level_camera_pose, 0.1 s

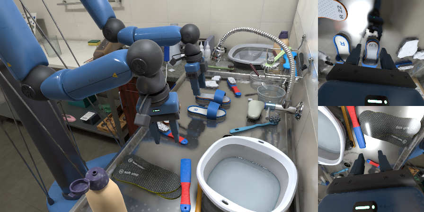R -15 368 410, 12 99 3, -99 12 12, 41. L 128 426 757, 16 98 -9, 50 0 87, 56. Base. Camera 478, -5 55 84, 100 10 0
R496592353512599503401512512041 L532607439516598491550500587056 B500500500

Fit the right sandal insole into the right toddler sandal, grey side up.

L527605437513598487569500573056
